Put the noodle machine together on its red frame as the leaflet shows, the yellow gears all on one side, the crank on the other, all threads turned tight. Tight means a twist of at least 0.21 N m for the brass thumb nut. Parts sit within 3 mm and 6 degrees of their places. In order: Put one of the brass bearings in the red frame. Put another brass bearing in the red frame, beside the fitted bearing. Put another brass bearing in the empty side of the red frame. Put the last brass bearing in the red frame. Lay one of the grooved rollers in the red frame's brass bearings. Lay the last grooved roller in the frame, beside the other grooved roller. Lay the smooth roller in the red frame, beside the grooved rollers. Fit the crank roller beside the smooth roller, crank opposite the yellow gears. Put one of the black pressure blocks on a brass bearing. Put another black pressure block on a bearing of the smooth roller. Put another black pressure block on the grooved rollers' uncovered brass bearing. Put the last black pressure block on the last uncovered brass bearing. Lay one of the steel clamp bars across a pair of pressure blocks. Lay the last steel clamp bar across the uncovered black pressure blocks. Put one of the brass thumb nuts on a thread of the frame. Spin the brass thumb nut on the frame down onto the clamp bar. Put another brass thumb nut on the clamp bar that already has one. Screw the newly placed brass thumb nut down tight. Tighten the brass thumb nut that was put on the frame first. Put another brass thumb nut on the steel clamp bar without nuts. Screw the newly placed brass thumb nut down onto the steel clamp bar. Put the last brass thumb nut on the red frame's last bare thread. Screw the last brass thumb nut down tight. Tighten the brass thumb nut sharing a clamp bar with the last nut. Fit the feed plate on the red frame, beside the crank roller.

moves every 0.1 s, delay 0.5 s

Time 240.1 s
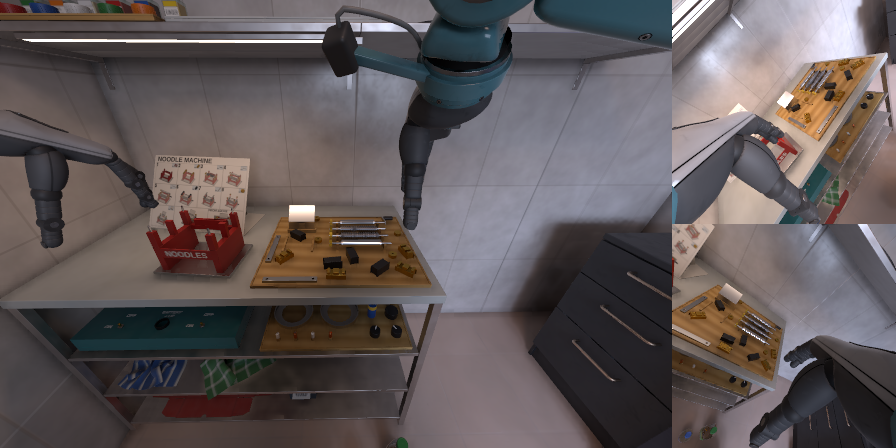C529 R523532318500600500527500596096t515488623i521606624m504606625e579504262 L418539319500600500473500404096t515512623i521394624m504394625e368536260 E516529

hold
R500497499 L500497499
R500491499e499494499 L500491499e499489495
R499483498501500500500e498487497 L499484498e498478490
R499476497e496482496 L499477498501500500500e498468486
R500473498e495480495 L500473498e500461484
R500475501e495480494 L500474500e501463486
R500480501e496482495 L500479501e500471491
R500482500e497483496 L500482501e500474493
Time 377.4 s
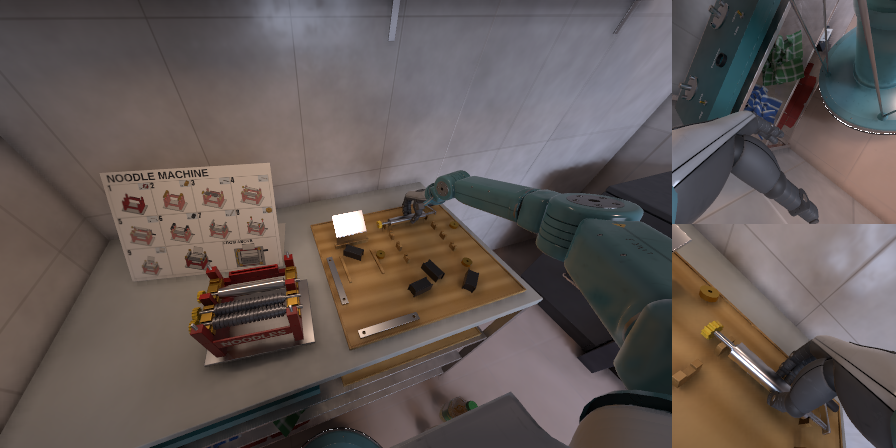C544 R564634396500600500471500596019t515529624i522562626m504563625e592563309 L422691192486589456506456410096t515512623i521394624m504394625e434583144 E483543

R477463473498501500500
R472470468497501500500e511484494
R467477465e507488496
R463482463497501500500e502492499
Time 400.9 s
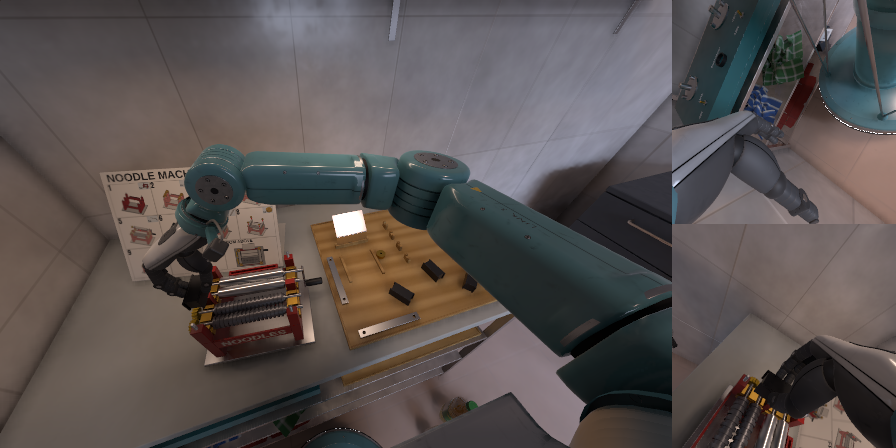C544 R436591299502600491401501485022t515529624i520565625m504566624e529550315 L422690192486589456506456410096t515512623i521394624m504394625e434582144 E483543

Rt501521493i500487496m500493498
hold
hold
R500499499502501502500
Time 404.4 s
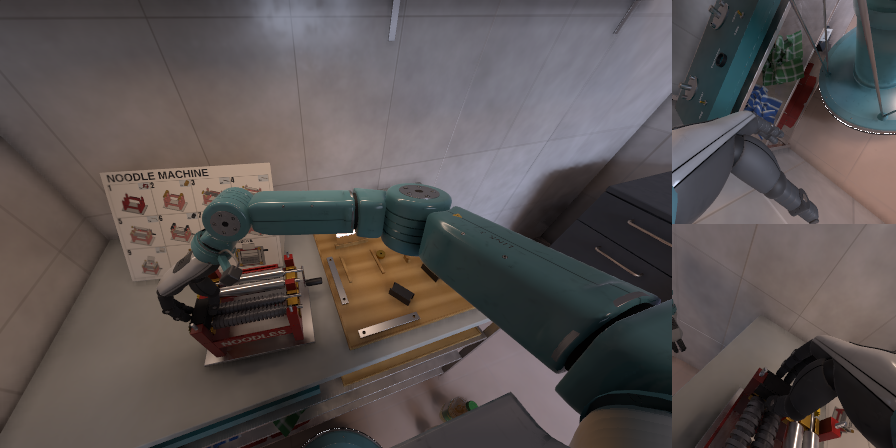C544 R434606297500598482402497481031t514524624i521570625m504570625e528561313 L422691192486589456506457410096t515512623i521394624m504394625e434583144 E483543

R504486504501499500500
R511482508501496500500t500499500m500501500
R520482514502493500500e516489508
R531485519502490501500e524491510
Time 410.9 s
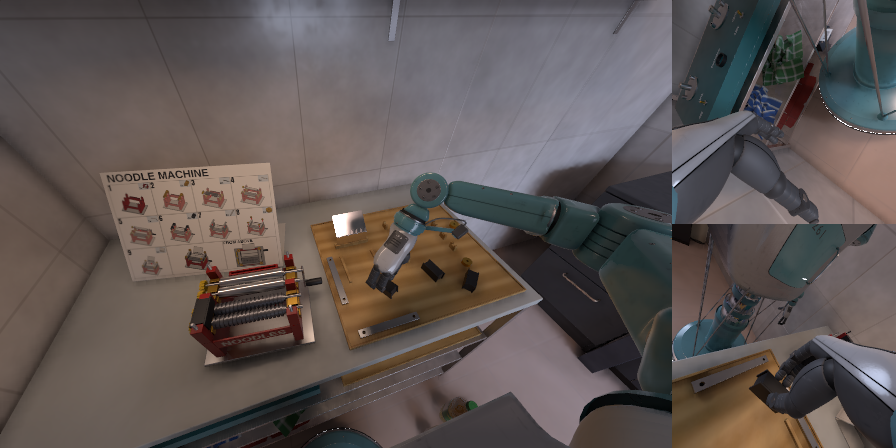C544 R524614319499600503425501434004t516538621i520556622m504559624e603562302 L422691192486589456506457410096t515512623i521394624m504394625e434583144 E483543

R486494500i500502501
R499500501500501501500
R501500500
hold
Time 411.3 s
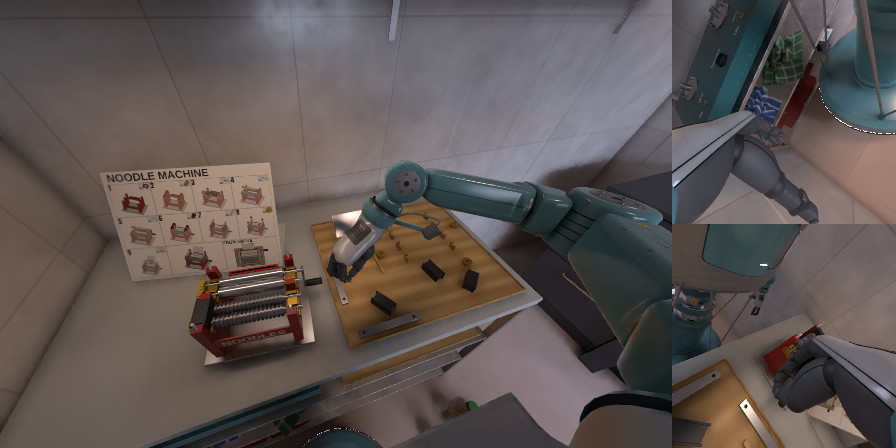C544 R506605317498600506414501449000t516543621i521555623m504556623e594561308 L422690192486589456506457410096t515512623i521394624m504394625e434583144 E483543

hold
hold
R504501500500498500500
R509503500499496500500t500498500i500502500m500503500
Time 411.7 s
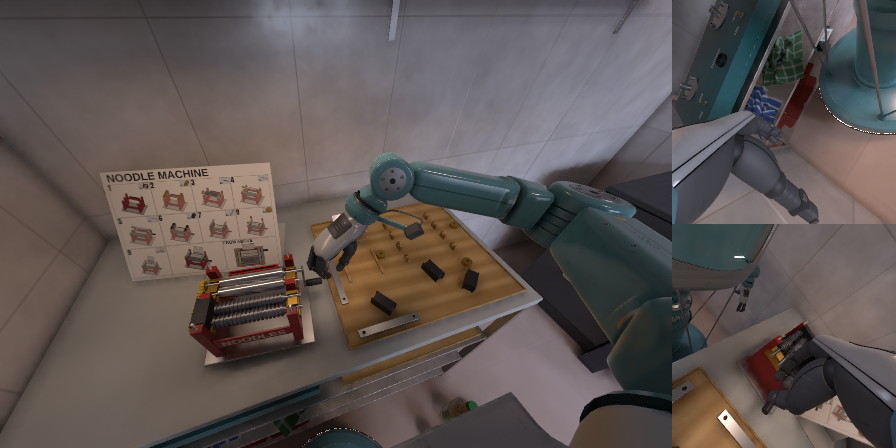C544 R497601317497600507410500457015t515532624i521562625m504561625e588560312 L422690192486589456506457410096t515512623i521394624m504394625e434583144 E483543

R518507500499493499500t500492500i500508500m500508500
R526512500498490499500t500488500i500512500m500512500
R533518501498487499500i500509500m500509500
R538522501498485498500
R539525501498484498500
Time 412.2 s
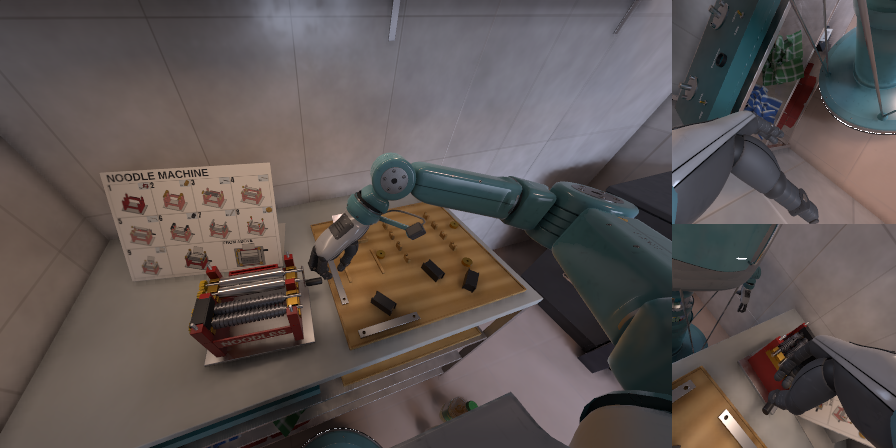C544 R498601317496600507411500455015t515532624i521562625m504562626e588560311 L422690192486589456506457410096t515512623i521394624m504394625e434583144 E483543

R537527500498485498500
R532525500498487498500
R526522500499490498500
R517516500499493498500
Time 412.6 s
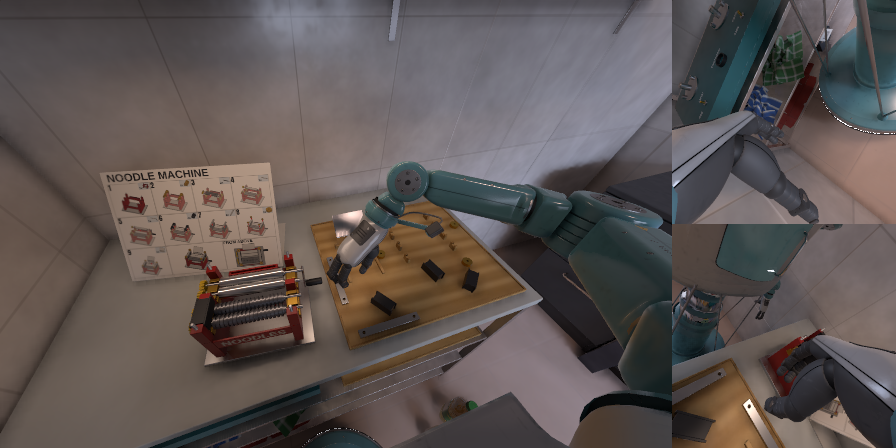C544 R508606317497600504418500443036t515522624i521573625m504573626e594562308 L422690192486589456506457410096t515512623i521394624m504394625e434583144 E483543

R509510500499496499500
R504504500
hold
R500500500
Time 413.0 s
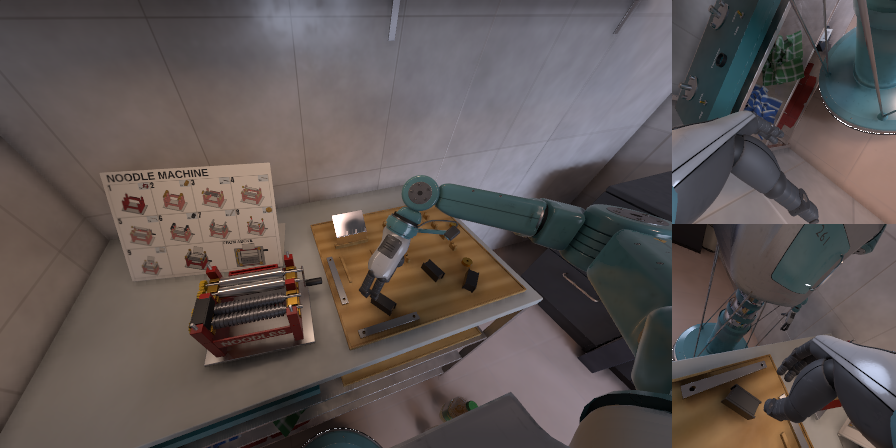C544 R524616317498600501432499427039t515520624i521574625m504574626e600564303 L422690192486589456506457410096t515512623i521394624m504394625e434583144 E483543

hold
hold
R499504500
R499509500
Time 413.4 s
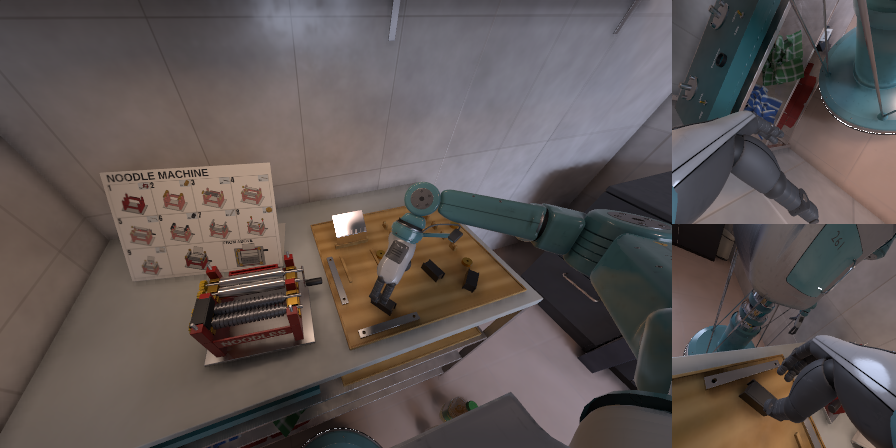C544 R529621317500600500437499422039t515520624i521574625m504574626e601565302 L422690192486589456506457410096t515512623i521394624m504394625e434583144 E483543

R500517500501499499500e498503501
R500522500e497504501
R500522500
R500520500
R500514500
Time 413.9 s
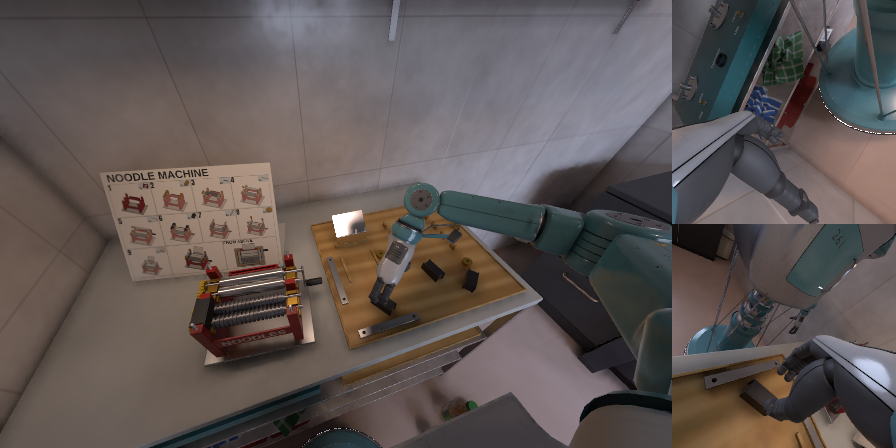C544 R529622317500600500437500422039t515520624i521574625m504574626e601566302 L422690192486589456506457410096t515512623i521394624m504394625e434583144 E483543

R500508500
hold
hold
Rt500503500i500497500m500497500
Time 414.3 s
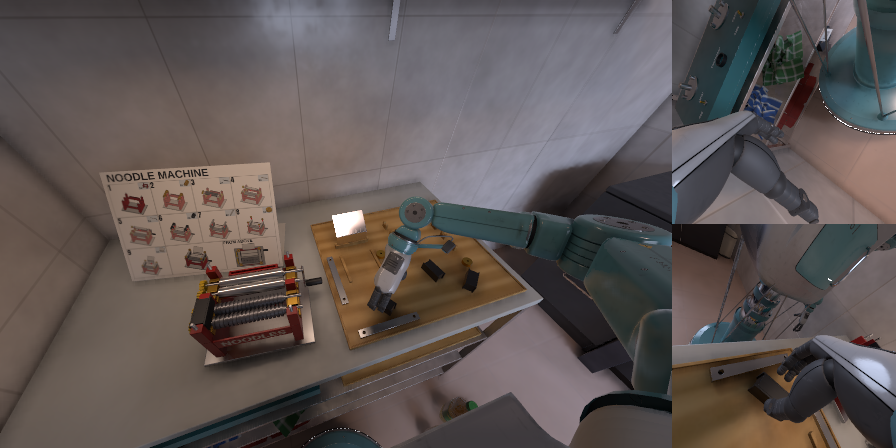C544 R529630317501600500438501422039t515520624i521574625m504574626e599568302 L422690192486589456506457410096t515512623i521394624m504394625e434582144 E483543

Rt500509500i500491500m500491500
Rt500504500i500496500m500497500
Rt501507499i500496499m500498499
Rt500501500i500497500m500497500
Rt500503500i500496500m500495500
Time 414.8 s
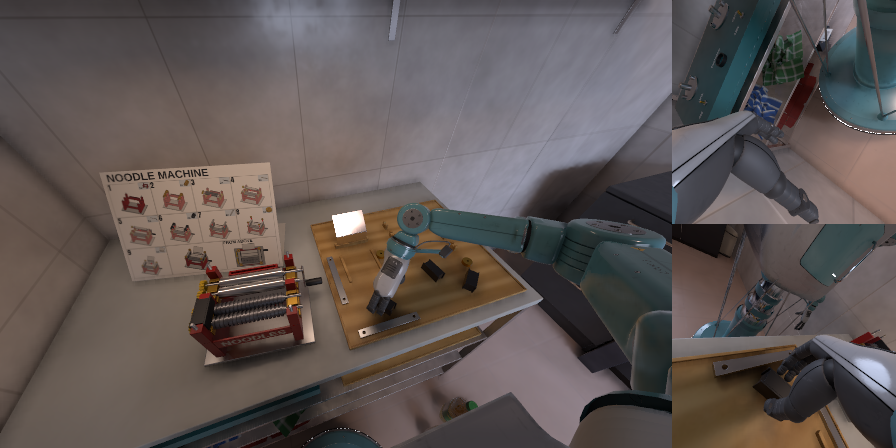C544 R529634317501600501438501422039t515520624i521574625m504574626e599569302 L422690192486589456506457410096t515512623i521394624m504394625e434582144 E483543

Rt500498500i500501500m500495500
Rt500505499i500497499m500499499
Rt501515496i499492497m500497498
Rt502523493i499486496m500495498
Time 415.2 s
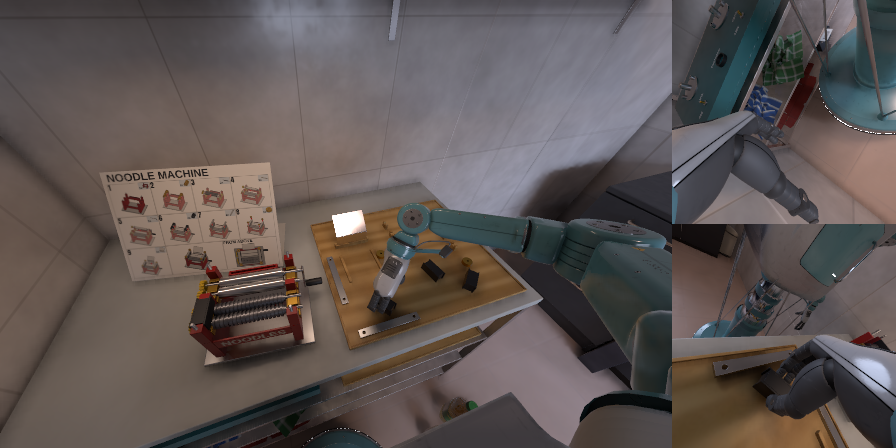C544 R529634317501600501438501422027t515526624i521567625m504569625e599569302 L422690192486589456506457410096t515512623i521394624m504394625e434582144 E483543

Rt502523493i499486496m500493498
Rm500493497
Ri500485495
hold
